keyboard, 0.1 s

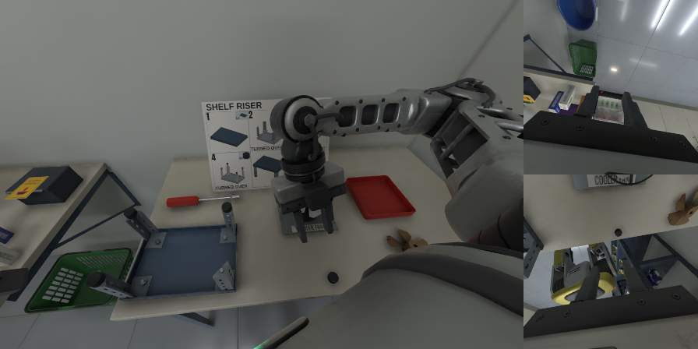R 102 312 156, 26 89 -38, 95 -16 27, 42. L -430 324 25, -42 91 -3, 7 0 -100, 42. Base. Head -26 46. Camera 498, 0 72 70, 100 0 0

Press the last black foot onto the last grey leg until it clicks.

R> d7 f5 s4 k2 q4
